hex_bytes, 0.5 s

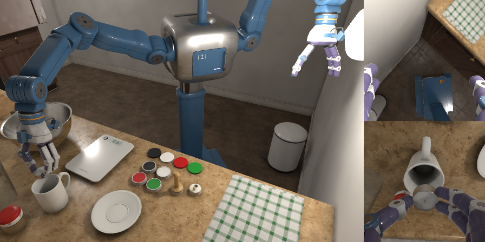R -428 505 487, -9 96 -28, 96 0 -29, 30, tips 0 -24 146, 12 23 147, -12 23 147. L 431 348 746, -5 96 -26, -98 -10 -18, 126, tips 0 75 145, 12 -74 147, -12 -74 147. Camera 658, -2 58 81, 100 3 0

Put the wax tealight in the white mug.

86E8029B47FF8167EFE0A800800800800800800800800800800800800800800800000800800800800800800800800800
